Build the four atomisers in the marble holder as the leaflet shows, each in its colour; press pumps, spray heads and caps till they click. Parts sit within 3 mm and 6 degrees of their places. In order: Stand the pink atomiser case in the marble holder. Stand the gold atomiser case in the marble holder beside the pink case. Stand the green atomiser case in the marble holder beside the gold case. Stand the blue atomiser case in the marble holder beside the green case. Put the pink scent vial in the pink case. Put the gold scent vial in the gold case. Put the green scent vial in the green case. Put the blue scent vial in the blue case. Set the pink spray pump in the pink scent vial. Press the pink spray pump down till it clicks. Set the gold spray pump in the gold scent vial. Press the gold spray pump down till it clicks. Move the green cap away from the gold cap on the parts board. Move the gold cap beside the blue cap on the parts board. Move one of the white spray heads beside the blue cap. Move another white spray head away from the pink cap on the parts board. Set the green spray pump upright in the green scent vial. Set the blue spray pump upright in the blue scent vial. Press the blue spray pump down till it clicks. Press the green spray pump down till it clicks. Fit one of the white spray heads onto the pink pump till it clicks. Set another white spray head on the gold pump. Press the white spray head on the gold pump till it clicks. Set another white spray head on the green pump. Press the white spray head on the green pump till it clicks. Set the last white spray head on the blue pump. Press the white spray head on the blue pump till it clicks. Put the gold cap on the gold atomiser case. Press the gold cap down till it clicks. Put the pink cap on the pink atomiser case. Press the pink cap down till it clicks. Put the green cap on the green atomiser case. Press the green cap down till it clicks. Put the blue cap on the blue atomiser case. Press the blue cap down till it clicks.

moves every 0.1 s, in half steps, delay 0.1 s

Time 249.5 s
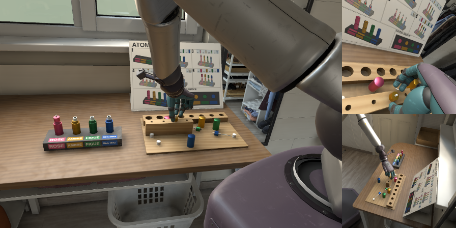C528 R512600430503600506544494590030t515524624i524570626m506570626r490540566l479539559e495488339

hold
hold
Rt500504501i500493500m500494500
Rt500510501i500487500m500488500
Rt500511500m500488499
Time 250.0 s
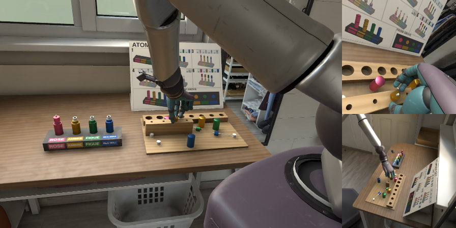C528 R512600430503600506544494590026t515526625i524567626m506567626r490540566l479539559e495488339

Rt500500499m500494499
Rt501504498i499498499m500500499
Rt501509497i499497498m500499499r500500499l500500499
R503494499r500500497l500500497
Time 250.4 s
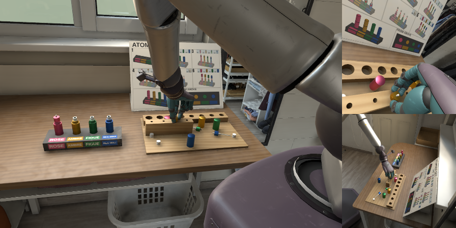C528 R512600430503600506544494590014t515530624i524558626m506559625r490540566l479539559e495488339

R503476499t501506499l501500497
R503448499t501506499i499495499m500497499r500500497
R496416498500496500500t501507498i499495498r500500497l501501498
R483394495500490500500t501508498l500500498
